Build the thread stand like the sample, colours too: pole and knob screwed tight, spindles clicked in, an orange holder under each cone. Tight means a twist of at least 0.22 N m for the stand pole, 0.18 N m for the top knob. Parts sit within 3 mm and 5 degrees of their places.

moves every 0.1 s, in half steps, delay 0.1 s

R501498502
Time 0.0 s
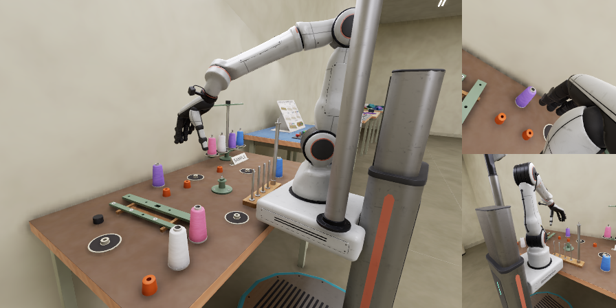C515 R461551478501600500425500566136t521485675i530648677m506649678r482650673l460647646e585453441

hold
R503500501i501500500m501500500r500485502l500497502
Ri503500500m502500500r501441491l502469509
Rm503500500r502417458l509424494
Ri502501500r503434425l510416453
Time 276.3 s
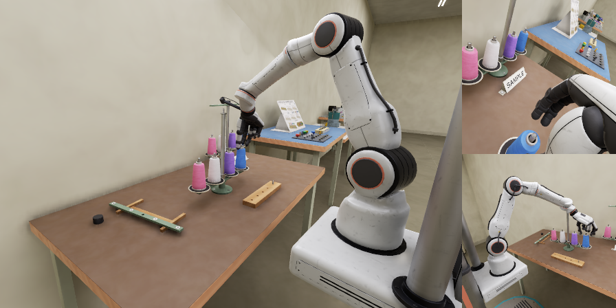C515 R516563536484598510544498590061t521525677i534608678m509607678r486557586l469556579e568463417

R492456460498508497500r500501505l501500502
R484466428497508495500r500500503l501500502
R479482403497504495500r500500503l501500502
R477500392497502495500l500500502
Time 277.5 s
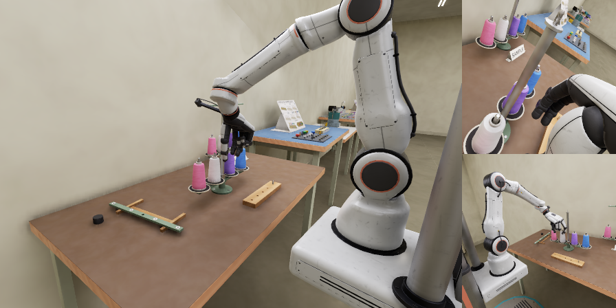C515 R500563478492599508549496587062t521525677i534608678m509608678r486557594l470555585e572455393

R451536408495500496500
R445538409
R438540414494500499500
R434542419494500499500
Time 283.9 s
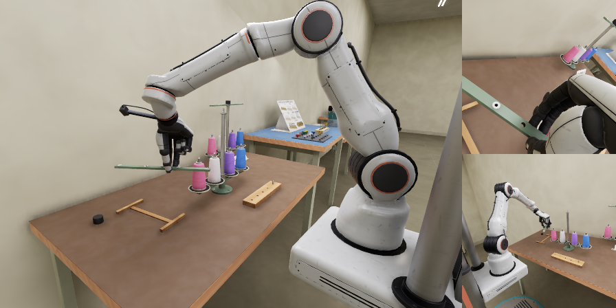C515 R450561450500600499497501600014t523551674i533587677m509586677r485560580l469559573e553461392

R557410544502468499500
R557412544500468500500
R559412547501468502500
R560414551501468502500
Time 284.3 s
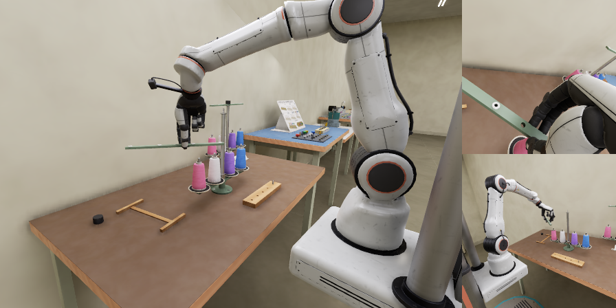C515 R461545459501600499475501597014t523551674i533587677m509586677r485560580l469559573e567456391

R560418551500468500500
R560418556500468500500
R560422558501468502500
R559426564503468501500
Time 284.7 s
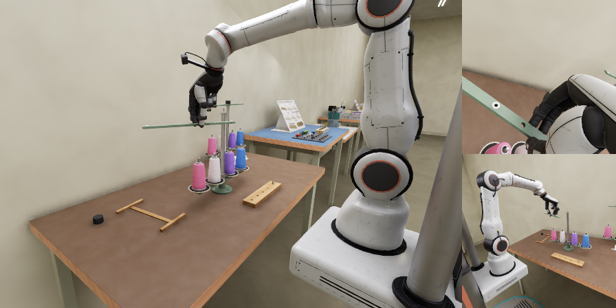C515 R473527470500600499452501588014t523551674i533587677m509586677r485560580l469559573e580453388

R558430570502470499500
R557436575500472500500
R554444579500472500500
R552456583502474499500t500522492r500502499
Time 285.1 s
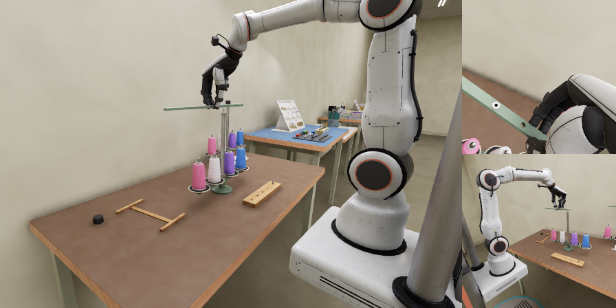C515 R487510488500600499431500572014t523551674i533587677m509586677r485560580l469559573e582454392

R547470586502478499500
R537492579500482500500
R526514562500486500500
R516528537500490500500
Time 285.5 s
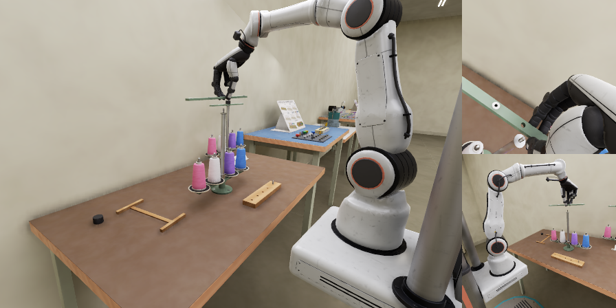C515 R495505504500600499421501561014t523551674i533587677m509586677r486561579l469559573e578456401

R507528514
R504516502503498501500
hold
hold
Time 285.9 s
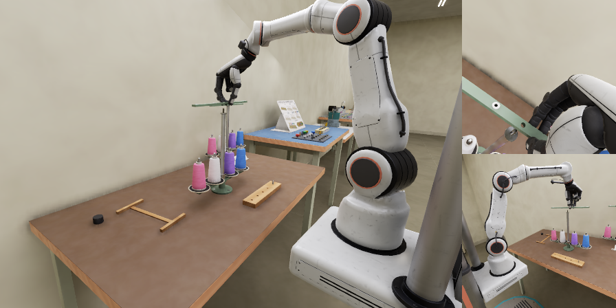C515 R497511510500600500417500556014t523551674i533587677m509586677r486561579l469559573e577457405

R501498497
hold
hold
R502496496
R501496494
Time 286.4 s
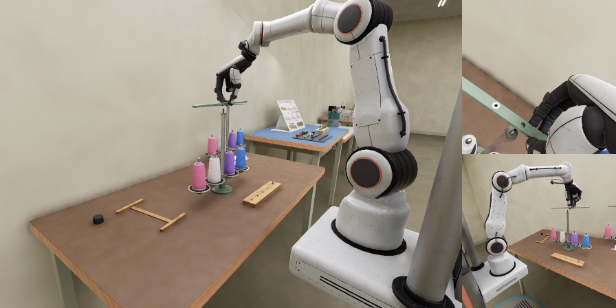C515 R497511509501600500418500557014t523551674i533587677m509586677r486561579l469559573e577457405

hold
hold
hold
R503502498497496502500
R505506497495494503500
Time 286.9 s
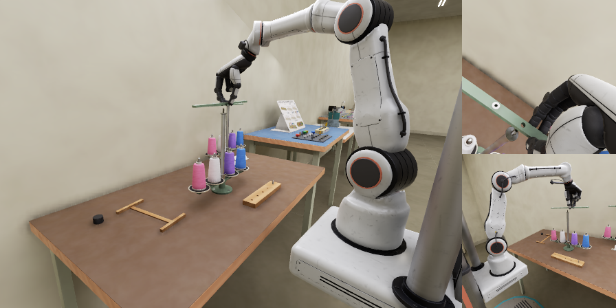C515 R497511509500600500417500556014t523551674i533587677m509586677r486561579l469559573e577457405

R505510497497494502500
R503512498498496504500
hold
hold
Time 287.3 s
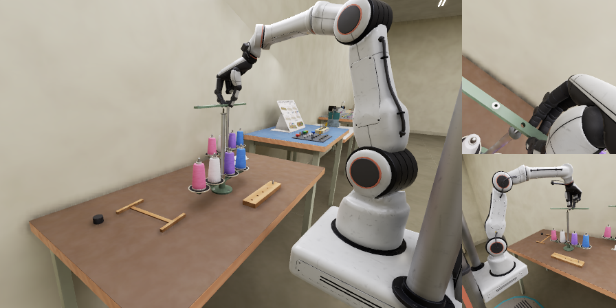C515 R497514509498600498415500553014t523551674i533587677m509586677r486561579l469559573e578457406

R502498496
hold
hold
R502502499t499522492
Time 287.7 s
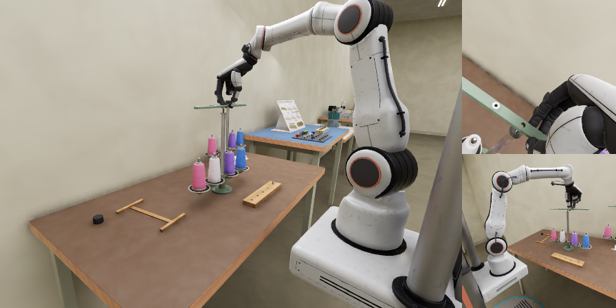C515 R497514508498600498415500553014t523551674i533587677m509586677r486561579l469559573e578457406

R502506499499500498500
R502508499
R502508499
R503510498
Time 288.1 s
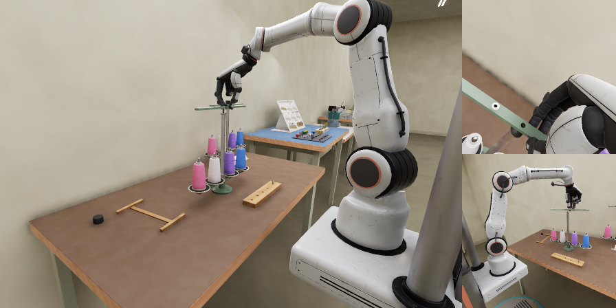C515 R497515509499600497415501553014t522551674i533587677m509586677r486561579l469559573e578457406

R503508498
R503508498
R502510496
R502510499
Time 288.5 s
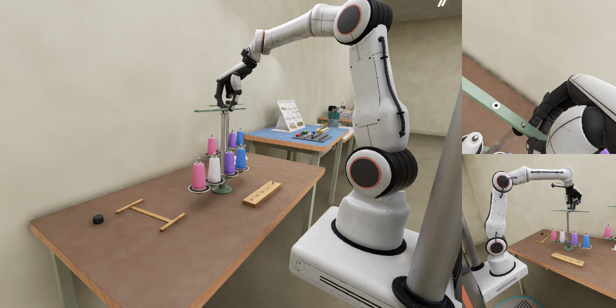C515 R497518508499600497415500553014t522551674i533587677m509587677r486561579l469559573e578457406

R502506499
R503502498
hold
hold
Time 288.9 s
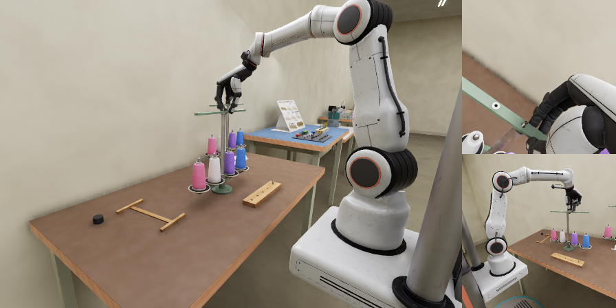C515 R497520508499600497415501553014t522552674i533587677m509587677r486561579l469559573e578457406

Rt500511496i499495498m499493497
Rt500499500i500499500m500499500
Ri500501500m500501500
R502496499t500499500i500502500m500502500
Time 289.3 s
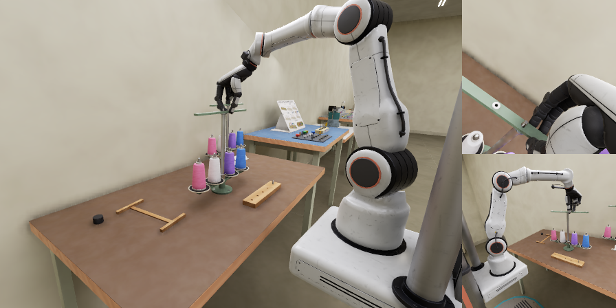C515 R497520508499600497415501553016t523550675i533588677m509587677r486561579l469559573e578457406

R502488499t499499500i500502500m500503500
R502478499t499498500i500502500m500503500
R502470499t499492500i500505500m500506500r500498505l500499502
R501468497502500499500t499491501l501497508
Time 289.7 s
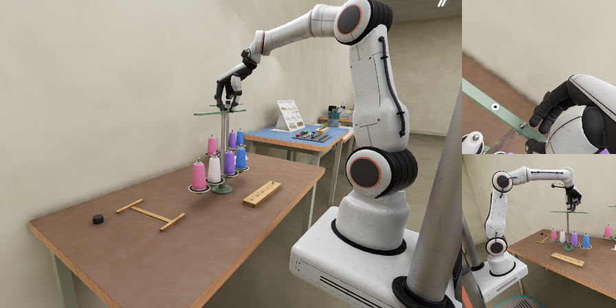C515 R497518508499600497415500553021t522548675i533591677m509590677r486561579l469559573e578457406

R501468497t499492502i500503501m500503501r500497509l500499506
R501468497m500501501r500499506l500499503
R502480499r500501505l501500502
R502492499r500500503l501500502
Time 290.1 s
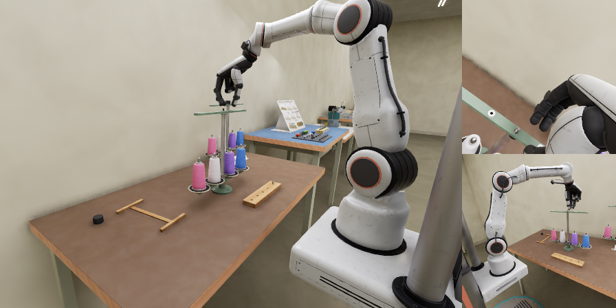C515 R497511508499600498415500553036t521538677i533595678m509595678r486558588l469557579e577457406

Rr500500503l501500502
Rr500499502l500500502
Rt500499500r500499502l500500502
Rl500500502
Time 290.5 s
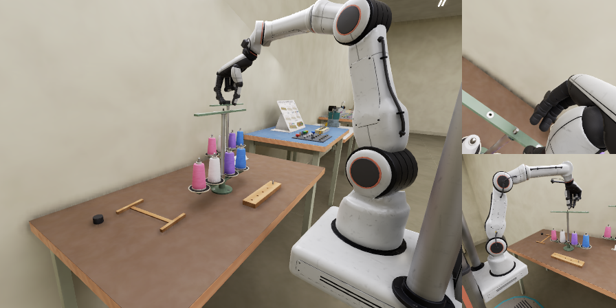C515 R497510508499600498415501553036t521538677i533595678m509595678r486558592l469557582e577457406

hold
Rl501499501
hold
Rt500497501i500506502m500497498
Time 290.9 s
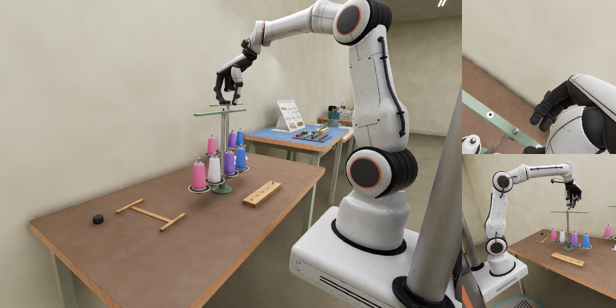C515 R497510508499600498415501553037t521537677i533595678m509595678r486557593l470556584e577457406

Rt500483503i498522504m498481485
Rt500464502i493535502m498467458
Rt501460498i493538497m500475447
Rt501467495i492529494m501490456
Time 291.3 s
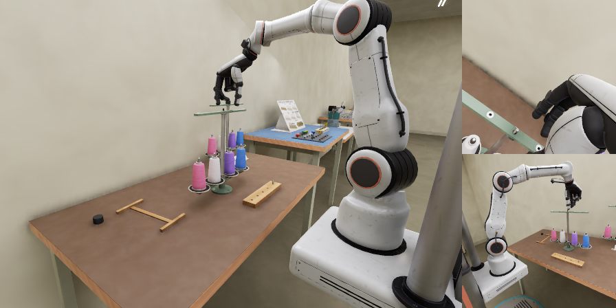C515 R497510508499600498415501553057t521518680i530619682m507572657r486557594l470556584e577457406

Ri494516496m502497476
Rm501497490
Rm500500493
Rt500499500m500502495
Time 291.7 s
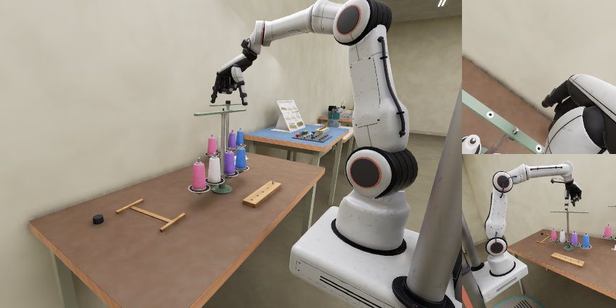C515 R497510508499600498415501553097t522485675i521648676m509560610r486557594l470556584e577457406

R497494495t500509501i500496501
R479482490500502500500t500515501i500491501
R456474482500504500500t500515501i500488501
R430480468500504500500t500512500i500490499
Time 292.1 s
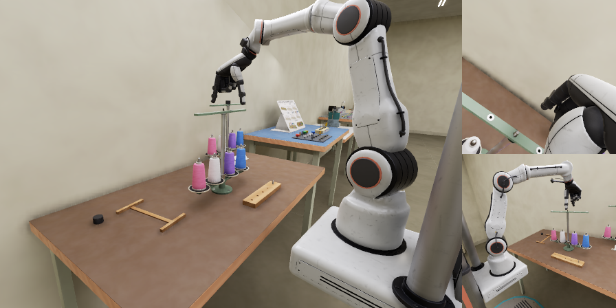C515 R495508508499600498416500554086t522494677i521641679m509562606r486557594l470556584e577457406

R410490460t500513500i500490499
R402506456503502501500t500513500i500489500
R404522457t500512500i500487500
R409534456t500511500i500487500
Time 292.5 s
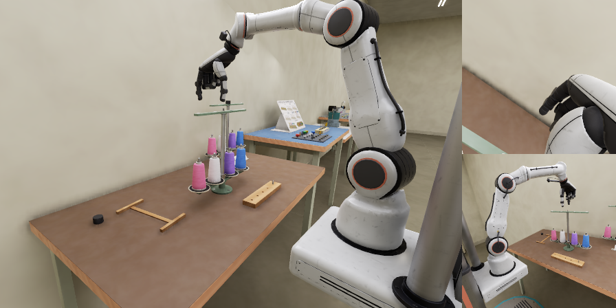C515 R476507500500600498417501556061t522511677i521626678m509562606r486557594l470556584e571459407

R413542455t500510500i500488500
R418550455t500509500i500488500
R419556454501498502500t500509500i500488500
R424560453t500508500i500495500
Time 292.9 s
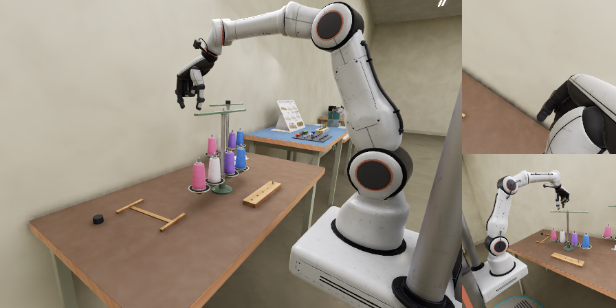C515 R456516490500600498417501556040t522524677i521609678m509562606r486557594l470556584e563461407

R427562453501498502500t500502500i500496500
R428566452i500499500
R432570450499498503500t500507499i500490499m500500498r500500498l500500499
R435570448499496503500t500502500i500499500m500500499r500500501l500500501
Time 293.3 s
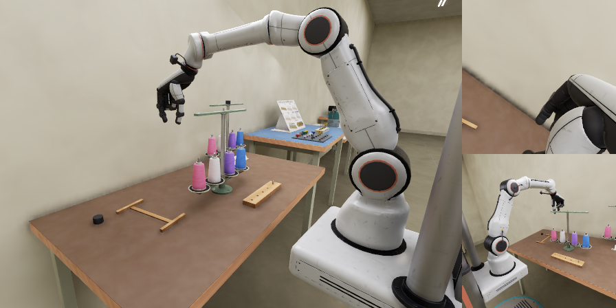C515 R439530480501600499416501555031t522530677i522602678m509562606r486557594l470556584e554464407

R436570449r500500501l500500501
R436570447501498502500m500500501
R438570445501498502500
R443570445
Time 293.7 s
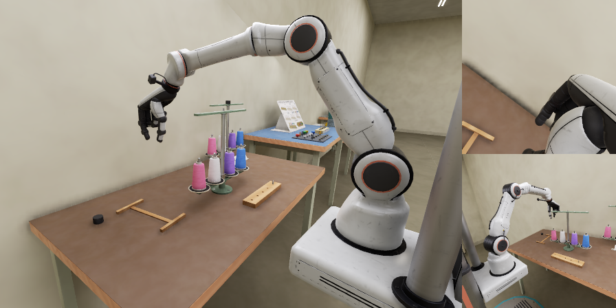C515 R423548467501600499415501553028t521532677i522601678m509562605r486557594l469556585e543470406

R441572443501498502500
R443572442501496502500
R446570440
R449570440499498503500
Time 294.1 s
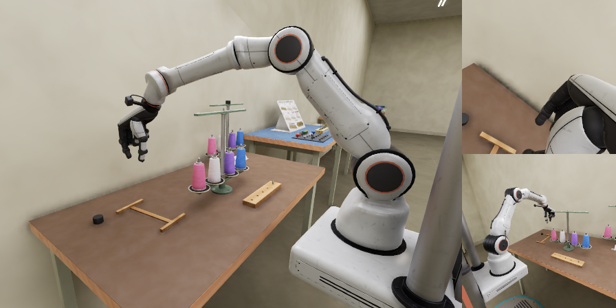C515 R411562455501600499414501551028t521532677i522601678m509562605r486557594l469556585e535475405

R448570439
R450574438501498502500
R454574440
R459576443
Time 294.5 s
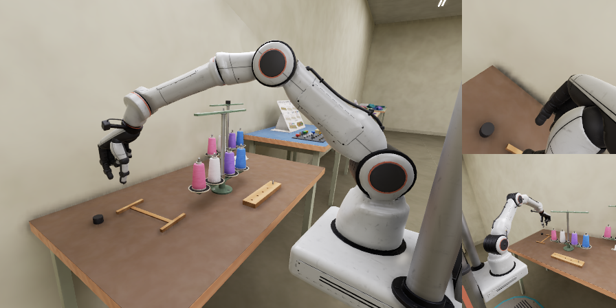C515 R399578442501600500414501550028t521532677i522601678m509562605r486557594l469556585e525484402

R467572452
R481562469499502503500
R493544486499504503500
R499518496
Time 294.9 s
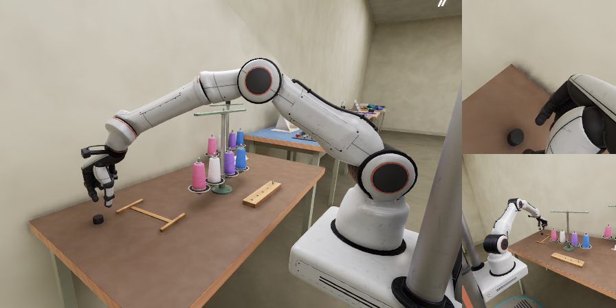C515 R391595431501600500414501551028t521532677i522601678m509562605r486557594l469556585e517494398

R502504499
hold
hold
hold
hold
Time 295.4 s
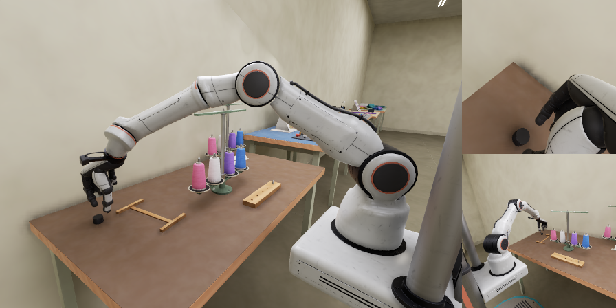C515 R391597430500600500414500551028t521532677i522601678m509562605r486557594l469556585e517495398

R504496502
R505496504
hold
hold
R491520494502500499500
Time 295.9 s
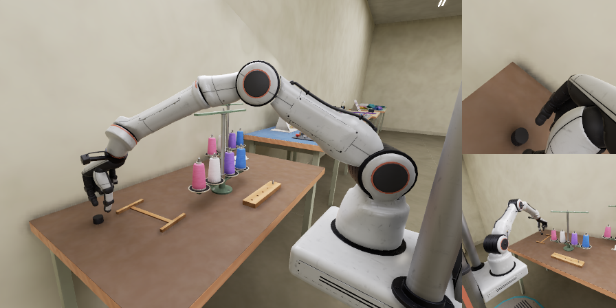C515 R391596431500600500414500551028t521532677i522601678m509562605r486557594l469556585e517494398

R480542489
R484552491
R494544499
R501522502
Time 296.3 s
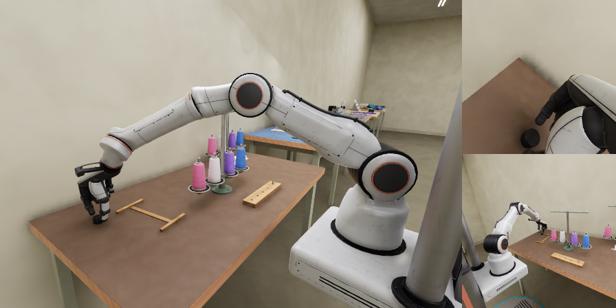C515 R388606429501600500414501551028t521532677i522601678m509562605r486557594l469556585e513501398

R503504501
hold
hold
R503498501t500504500i500498500
Rt500506500i500496500
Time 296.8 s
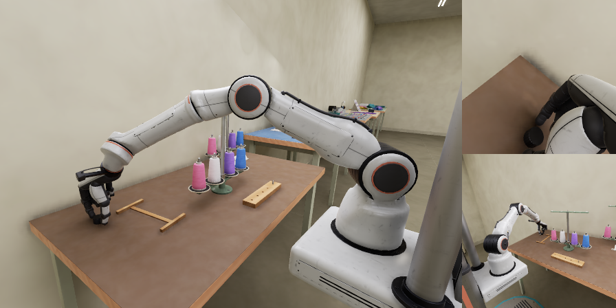C515 R388607429501600500414500551028t521532677i522601678m509562605r486557594l469556585e512502398

R503498501i500496500
Rt500505500i499495500
Rt500504500i499495500
Rt500504500i500495500
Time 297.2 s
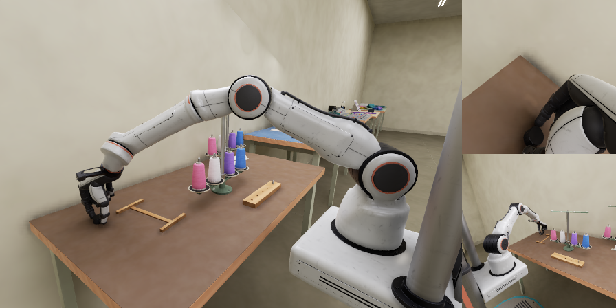C515 R388608429500600500414500551018t522539677i522596678m509562605r486557594l469556585e512502398

Rt500504500i500495500
Rt499504500i500495500
Rt499500500i500499500
Rt501507498i501493498m500500499r500500498l501500498
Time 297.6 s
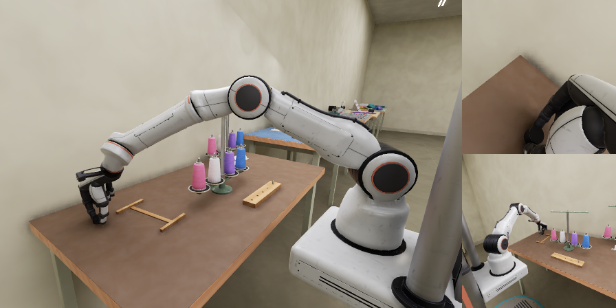C515 R388608429500600500414500551013t521542677i522592679m509562605r486557594l469556585e512502398

Rt502514496i502486496m500500495r500500496l501500496
Rt502519494i502482494r500500496
Rt502517495m500500495r500500496l501501496
Rt502518495i503481495m500500496r500500496l501501496
